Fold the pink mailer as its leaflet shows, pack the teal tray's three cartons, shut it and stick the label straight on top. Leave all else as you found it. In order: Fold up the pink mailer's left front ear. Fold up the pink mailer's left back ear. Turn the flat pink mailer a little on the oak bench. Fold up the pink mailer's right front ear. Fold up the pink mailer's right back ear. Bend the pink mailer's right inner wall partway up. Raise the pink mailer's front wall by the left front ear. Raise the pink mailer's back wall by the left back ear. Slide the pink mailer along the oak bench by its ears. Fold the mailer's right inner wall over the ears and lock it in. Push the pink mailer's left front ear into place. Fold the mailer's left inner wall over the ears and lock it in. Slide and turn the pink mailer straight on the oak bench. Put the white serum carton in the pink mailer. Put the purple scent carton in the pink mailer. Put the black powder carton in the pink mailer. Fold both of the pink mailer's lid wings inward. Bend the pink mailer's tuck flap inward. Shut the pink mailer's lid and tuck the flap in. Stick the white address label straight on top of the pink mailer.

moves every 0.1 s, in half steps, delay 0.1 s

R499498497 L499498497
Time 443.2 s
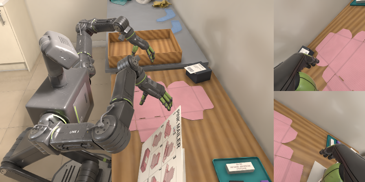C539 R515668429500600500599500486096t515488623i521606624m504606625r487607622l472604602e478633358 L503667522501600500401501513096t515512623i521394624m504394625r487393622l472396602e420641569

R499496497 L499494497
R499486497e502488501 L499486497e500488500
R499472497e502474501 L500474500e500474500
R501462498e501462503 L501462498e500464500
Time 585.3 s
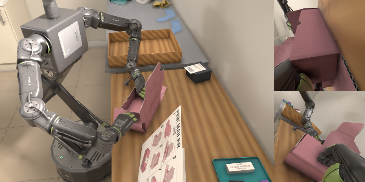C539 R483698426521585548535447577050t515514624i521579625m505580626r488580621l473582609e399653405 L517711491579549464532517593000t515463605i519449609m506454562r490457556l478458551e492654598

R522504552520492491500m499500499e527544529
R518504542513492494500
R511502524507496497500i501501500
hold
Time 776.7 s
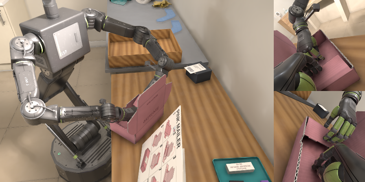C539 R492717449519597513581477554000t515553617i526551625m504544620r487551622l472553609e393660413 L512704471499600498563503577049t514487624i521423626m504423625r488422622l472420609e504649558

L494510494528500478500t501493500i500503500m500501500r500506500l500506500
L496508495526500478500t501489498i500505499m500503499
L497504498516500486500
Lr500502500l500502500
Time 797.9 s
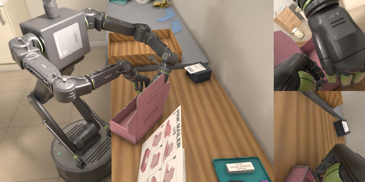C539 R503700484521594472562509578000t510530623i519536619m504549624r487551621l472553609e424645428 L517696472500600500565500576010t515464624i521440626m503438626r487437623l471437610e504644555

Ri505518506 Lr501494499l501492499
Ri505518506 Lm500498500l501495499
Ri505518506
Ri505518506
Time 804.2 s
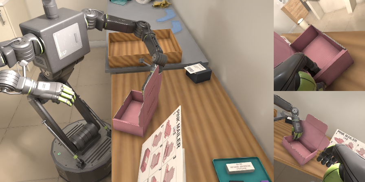C539 R421657427525593526596474501050t515514625i521579625m504579625r487580622l472582609e312621422 L510709489501600500549500587005t516466625i521445626m504447625r487450622l473450609e504647580

L467500560499476502500
L466498561502476501500
L464500560500476500500
L464500558500476500500
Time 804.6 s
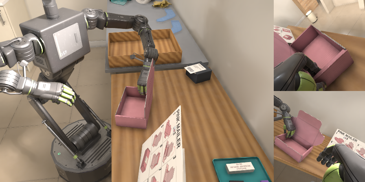C539 R421657427525593526597474501050t515514625i521579625m504579625r487580622l472582609e312621422 L503709502500600500532500595005t516466625i521445626m504447625r487450622l473450609e501645597

L466500554502478501500
L471500550502480501500t499487496r501503499
L483500532500486500500
L493500512
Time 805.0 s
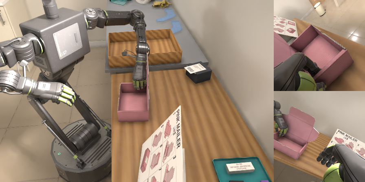C539 R421657427525593526597474501050t515514625i521579625m504579625r487580622l472582609e312621422 L495709514500600500515500599005t515466625i521445626m504447625r487450622l473450609e495642610

hold
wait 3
R501498503
hold
hold
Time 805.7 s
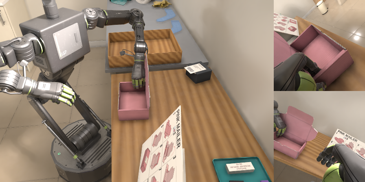C539 R421657427525593526597474501050t515514625i521579625m504579625r487580622l472582609e312621422 L494709515500600500513500599005t515466625i521446626m504447625r487450622l473450609e495641612

Lt499489497i500508497
Lt500496499i500503499m500501500r500501499
Lt500501500i500499500m500499500r500499500l500499500
Lt500503500i499497500m500497500r500497500l500497500
Lt500504500i500495500m500495500r500495500l500495500
Lt500512500i500487499m500486501r500481501l499482501
Lt500508499i500486499r501485500
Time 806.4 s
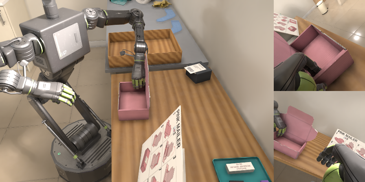C539 R421657427525593526597474501050t515514625i521579625m504579625r487580622l472582609e312621422 L495709515500600500513500599011t515470625i521443626m504444624r487448622l473448609e495641612

Lt500503499i500491499m500491500r501491499l500489500
Lt500499500i500497500r500495499l501493499
hold
Lm500499500
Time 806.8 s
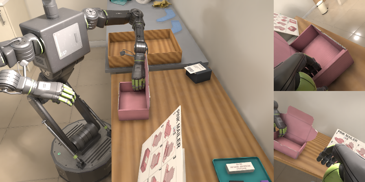C539 R421657427525593526597474501050t515514625i521579625m504579625r487580622l472582609e312621422 L495709515500600500513500599031t515476624i521430625m504432625r488433622l472431610e495641611

hold
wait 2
L499496502
L493480503500492500500
L488458504500482500500e495480516
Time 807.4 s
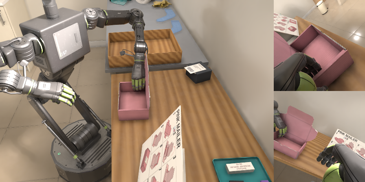C539 R421657427525593526597474501050t515514625i521579625m504579625r487580622l472582609e312621422 L494708515500600500512500599031t515476625i521430625m504431625r487430622l473428609e495641612

L480438506497484501500e492472521
L474424507492492502500
L476418520490490505500
L478416536487484509500
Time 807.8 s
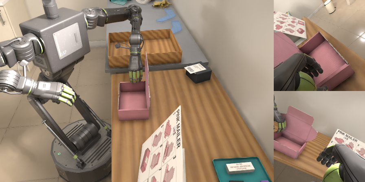C539 R421657427525593526597474501050t515514625i521579625m504579625r487580622l472582609e312621422 L490694517499600496502504600031t515476625i521430625m504431625r487430622l473428609e492636616

L482416548485480512500
L488416554484478514500
L506418551483476515500
L529420544483476515500
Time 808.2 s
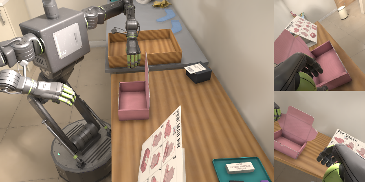C539 R421657427525593526597474501050t515514625i521579625m504579625r487580622l472582609e312621422 L486676527492598484485515598031t515476625i521430625m504431625r487430622l473428609e480628631

L551428535484480514500
L567438525485484512500
L564452519489488510500
L551464513491492506500
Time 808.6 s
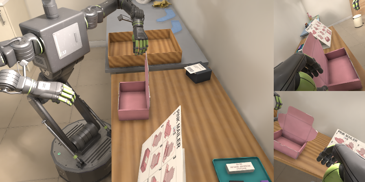C539 R421657427525593526597474501050t515514625i521579625m504579625r487580622l472582609e312621422 L498661534486595471470524592031t515476625i521430625m504431625r487430622l473428609e468623639

L529478506495494504500
hold
hold
L500500500
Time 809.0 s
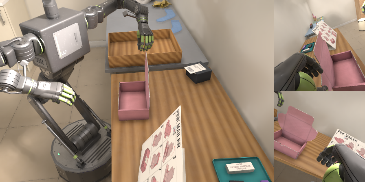C539 R421657427525593526597474501050t515514625i521579625m504579625r487580622l472582609e312621422 L503657535485593467466526590031t515476625i521430625m504431625r487430622l473428609e468623639

hold
R500492500e500494500 L500492500e500498500
R500478500e500480500 L500478500e500482500
R500460500e500466500 L500462500e500466500
R501450498e501460498 L501450498e501460498
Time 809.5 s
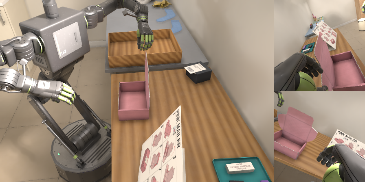C539 R421655427525593526597474501050t515514625i521579625m504579625r487580622l472582609e312620422 L503654535485593468466526590031t515476625i521430625m504431625r487430622l473428609e468622639

R503454499e501462498 L501454498e501462498
R502462501e500466500 L500462500e500464500
R500468500e500468500 L500468500e500468500
R500468500e500468500 L500468500e500470500
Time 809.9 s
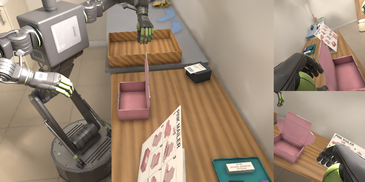C539 R421645427525593526597474501050t515514625i521579625m504579625r487580622l472582609e312611422 L503645535485593468466526590031t515476625i521430625m504431625r487430622l473428609e468613639

R500470500e500470500 L500470500e500470500
R500478500e498472499 L500480500e499470502
Re499480502 Le501478503
L500498500
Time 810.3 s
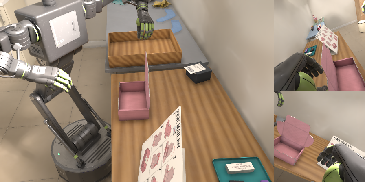C539 R421639427525593526597474501050t515514625i521579625m504579625r487580622l472582609e312605422 L503639535485593468466526590031t515476625i521430625m504431625r487430622l473428609e468607639

hold
hold
hold
B500499501
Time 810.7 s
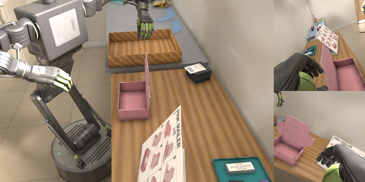C539 R421639427525593526597474501050t515514625i521579625m504579625r487580622l472582609e312604422 L503639535485593468466526590031t515476625i521430625m504431625r487430622l473428609e468605639

B500496505
B499492511
R497500498 B499487517
B499481523
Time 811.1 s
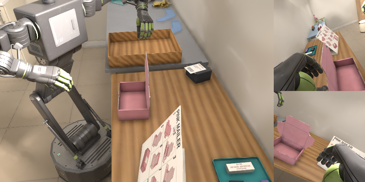C539 R422639427524593526597474503050t515514625i521579625m504579625r487580622l472582609e313604419 L502639536485593467464526590031t515476625i521430625m504431625r487430622l473428609e465605639

B499476529
B498473534
B498469540
B498464546
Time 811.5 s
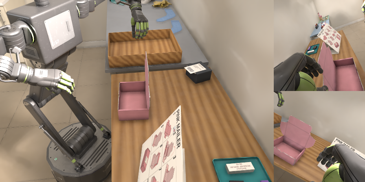C539 R425639422522593528596474511050t515514625i521579625m504579625r487580622l472582609e317604406 L495639537488593466457526587031t515476625i521430625m504431625r487430622l473428609e450605637

B499460551
B499457555
B499454559
B498450564
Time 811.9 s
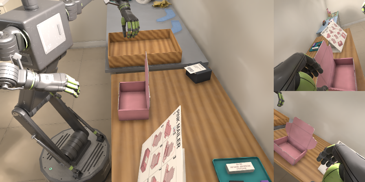C539 R431639415517593531593474526050t515514625i521579625m504579625r487580622l472582609e327604382 L483639540494593465444526579031t515476625i521430625m504431625r487430622l473428609e423605631

B499447568
B499444572
B499442574
B499440576
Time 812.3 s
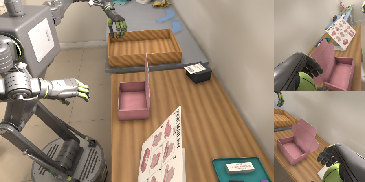C539 R441639407511593534586474544050t515514625i521579625m504579625r487580622l472582609e346604353 L466639539501593464429526566031t515476625i521430625m504431625r487430622l473428609e389605617

B499438580
B499436582
B499435583
B500434583
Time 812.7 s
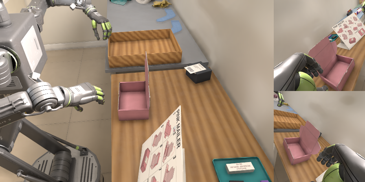C539 R455639400502593536573474564050t515514625i521579625m504579625r487580622l472582609e376604325 L447639535510593465415526547031t515476625i521430625m504431625r487430622l473428609e354605591

B500434585
B500435584
B499434584
B499435583
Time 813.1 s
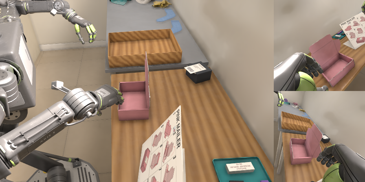C539 R471639396493593535554474580050t515514625i521579625m504579625r487580622l472582609e414604304 L429639524518593469406526523031t515476625i521430625m504431625r487430622l473428609e324605555

B499436582
B500437580
B499439577
B499441575
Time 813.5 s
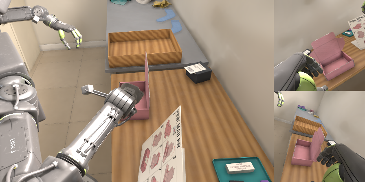C539 R487639397484593532532474591050t515514625i521579625m504579625r487580622l472582609e455604293 L414639510525593475403526499031t515476625i521430625m504431625r487430622l473428609e305605514

B499444572
B499446569
B499449566
B499452562
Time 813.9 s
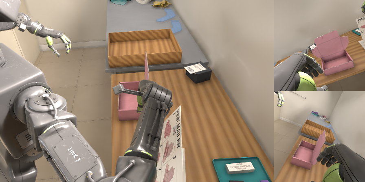C539 R501639401477593528511474596050t515514625i521579625m504579625r487580622l472582609e492604292 L405639495530593481406526478031t515476625i521430625m504431625r487430622l473428609e297605474

B499456557
B498459552
B498462548
B498467543
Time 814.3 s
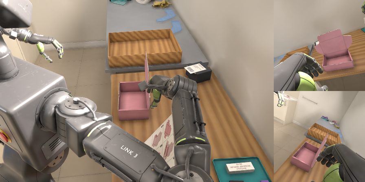C539 R511639406473593523493474596050t515514625i521579625m504579625r487580622l472582609e522604298 L400639482533593487412526461031t515476625i521430625m504431625r487430622l473428609e297605442

B499471537
B499475532
B499480526
B499485520
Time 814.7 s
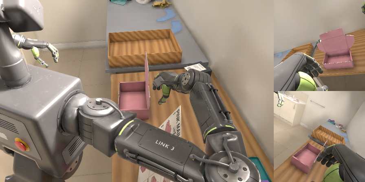C539 R518639411470593520482474595050t515514625i521579625m504579625r487580622l472582609e541604305 L398639473534593491417526451031t515476625i521430625m504431625r487430622l473428609e301605421

B499489514
B499494508
hold
hold
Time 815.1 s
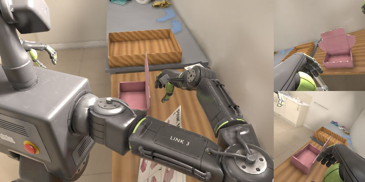C539 R520639413469593519478474594050t515514625i521579625m504579625r487580622l472582609e548604308 L397639469535593492419526447031t515476625i521430625m504431625r487430622l473428609e302605413

hold
hold
hold
hold
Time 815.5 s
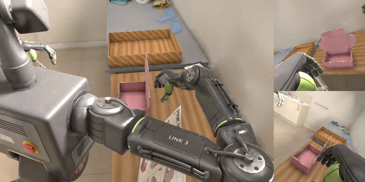C539 R519639413469593518478474594050t515514625i521579625m504579625r487580622l472582609e548604308 L396639470535593492419526447031t515476625i521430625m504431625r487430622l473428609e302605413

R528498489498502496500t500497500i500503500m500503500r500503500l500503500
R558496480494506491500
R581494473492508490500t500498500
R593496469491510487500
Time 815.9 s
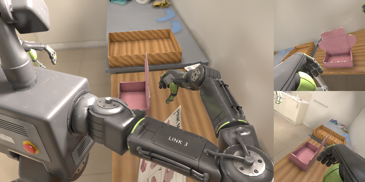C539 R526639411473595517479477595054t515512625i521581625m504581625r487582622l472584609e547603306 L397639470535593492419526447031t515476625i521430625m504431625r487430622l473428609e302605413

R600496466490510486500
R600494466490510486500
R600494466490510486500
R600496466488510485500
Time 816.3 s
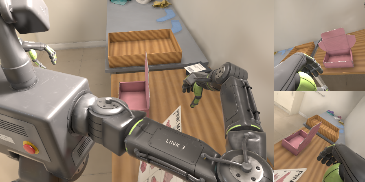C539 R547638403482598512484485598055t515511625i521582625m504582625r487582622l472585609e544602303 L397639469535593492419526447031t515476625i521430625m504431625r487430622l473428609e302605413

R598500467490508486500
R596508468490508486500
R592526466491508487500
R585542466493508489500e504506505
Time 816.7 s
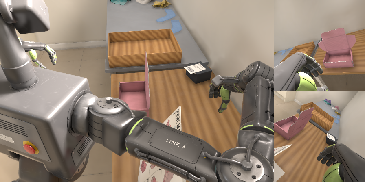C539 R569639396493600505490494599055t515511625i521582625m504582625r487582622l472585609e545601304 L397639469535593492419526447031t515476625i521430625m504431625r487430622l473428609e302605413

R573562470494506491500e504510505
R559578473495504492500
R545590477
R534596479
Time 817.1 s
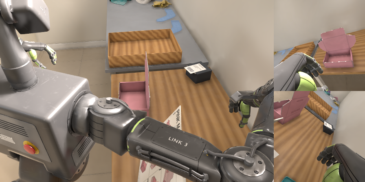C539 R586652388499600500494500600055t515511625i521582625m504582625r487582622l472585609e546603305 L397639469535593492419526447031t515476625i521430625m504431625r487430622l473428609e302606413

R529598480
R529598480
R529598480
R525594483
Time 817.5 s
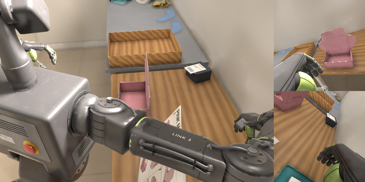C539 R594674384500600500495500600055t515511625i521582625m504582625r487582622l472585609e549605309 L397639469535593492419526447031t515476625i521430625m504431625r487430622l473428609e302606413

R521580485
R516560489
R509530494
hold
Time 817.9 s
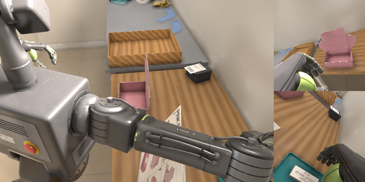C539 R599692380500600500495500600055t515511625i521582625m504582625r487582622l472585609e552608316 L397639469535593492419526447031t515476625i521430625m504431625r487430622l473428609e302606413

R498498499
hold
R498502499t500499500i500501500m500501500r500501500l500501500
R500520500500498500500
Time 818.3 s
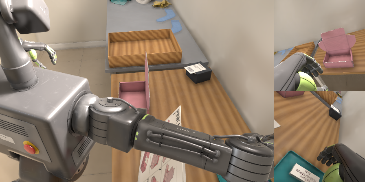C539 R599693380500600500495500600055t515511625i521582625m504582625r487582622l472585609e553609317 L397639469535593492419526447031t515476625i521430625m504431625r487430622l473428609e302606413

R503540502r500501500
R503552502500498500500
R503556502500498500500
R501546503500498500500
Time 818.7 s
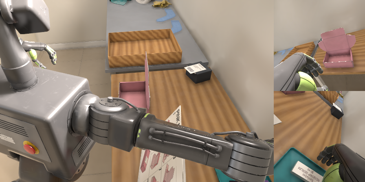C539 R600701380500600500494500600057t515511625i521583625m504583625r487583622l472586609e555611322 L397639469535593492419526447031t515476625i521430625m504431625r487430622l473428609e302606413

R499528502
R498520499
R497518498
R498520496
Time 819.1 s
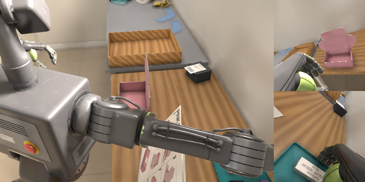C539 R600709381500600500493500600057t515511625i521583625m504583625r487583622l472586609e556615327 L397639470535593492419526447031t515476625i521430625m504431625r487430622l473428609e302606413

R498526499
R498528499
R498514499
hold
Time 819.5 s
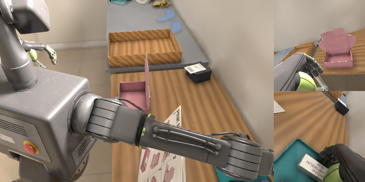C539 R600715380500600500493500600057t515511625i521583625m504583625r487583622l472586609e556620328 L397639469535593492419526447031t515476625i521430625m504431625r487430622l473428609e302606413

R497500501m500502500
hold
Rt500509499i500490500m500491500r500490500l500490500
Rt500512499i500488500m500488500r500488500l500488500
Rt500512500i500488500m500488500r500488500l500489500
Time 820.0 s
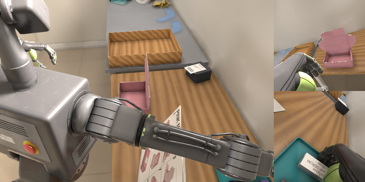C539 R600715380500600500493500600054t515512625i521581625m504580625r487581622l472583609e555621328 L397639469535593492419526447031t515476625i521430625m504431625r487430622l473428609e302606413

Rt500510500i500493500r500494500l500494500
Rt500508500i500495500m500495500r500494500l500495500
Rt500499500i500496500m500496500l500495500
Rt501502499i500498499m500499499r500495500l500495500
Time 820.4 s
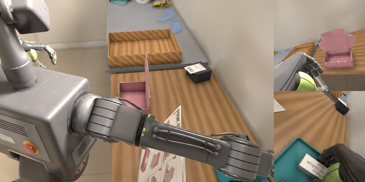C539 R600715380500600500493500600031t515522625i521569625m504569625r487569622l472571609e556621328 L397639469535593492419526447031t515476625i521430625m504431625r487430622l473428609e302606413

Rt501507498i499497499m500499499r500498499
Rt501509498
Rt500510499i500497500m500498500r500499500l500498500
Rr501500500
